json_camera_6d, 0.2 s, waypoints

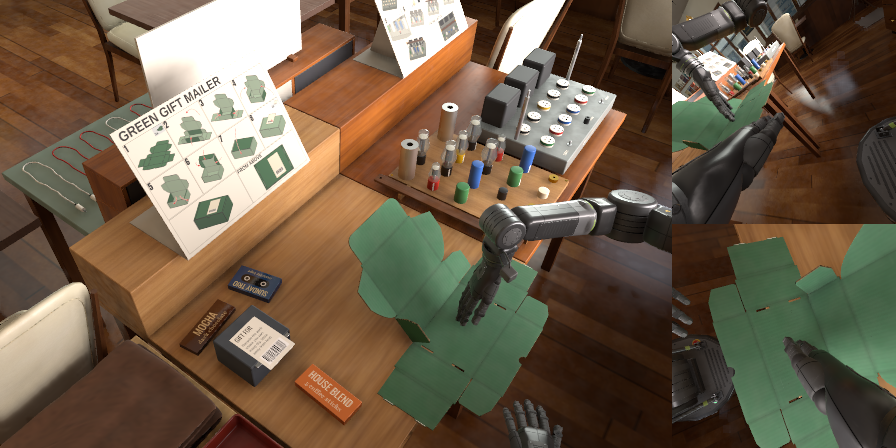R 373 183 1254, 64 62 45, -76 47 45, 30, tips 56 104 74, 26 143 97, 4 155 101, -18 145 97, -39 123 86. L 373 456 1098, 3 59 80, -21 79 -58, 30, tips 55 -104 74, 27 -143 97, 4 -153 102, -17 -145 97, -40 -123 85. Base. Camera 1858, 0 -71 -70
{"right": {"position": [0.373, 0.183, 1.254], "rotation": [-0.069, 0.632, -0.772, -0.763, 0.465, 0.449], "gripper": 0.030, "thumb": [0.056, 0.104, 0.074], "index": [0.026, 0.143, 0.097], "middle": [0.004, 0.155, 0.101], "ring": [-0.018, 0.145, 0.097], "little": [-0.039, 0.123, 0.086]}, "left": {"position": [0.373, 0.456, 1.098], "rotation": [0.978, 0.147, -0.148, -0.206, 0.792, -0.575], "gripper": 0.030, "thumb": [0.055, -0.104, 0.074], "index": [0.027, -0.143, 0.097], "middle": [0.004, -0.153, 0.102], "ring": [-0.017, -0.145, 0.097], "little": [-0.040, -0.123, 0.085]}, "base": [0.000, 0.000, 0.000]}

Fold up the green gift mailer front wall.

{"right": {"position": [0.378, 0.191, 1.261], "rotation": [-0.082, 0.630, -0.773, -0.718, 0.501, 0.484], "gripper": 0.015, "thumb": [0.056, 0.104, 0.074], "index": [0.026, 0.143, 0.097], "middle": [0.001, 0.146, 0.110], "ring": [-0.018, 0.144, 0.098], "little": [-0.039, 0.122, 0.086]}, "left": {"position": [0.403, 0.463, 1.148], "rotation": [0.978, 0.147, -0.149, -0.206, 0.797, -0.567], "gripper": 0.029, "thumb": [0.056, -0.104, 0.074], "index": [0.027, -0.144, 0.096], "middle": [0.004, -0.154, 0.101], "ring": [-0.017, -0.145, 0.097], "little": [-0.040, -0.123, 0.085]}, "base": [-0.001, 0.000, 0.000]}
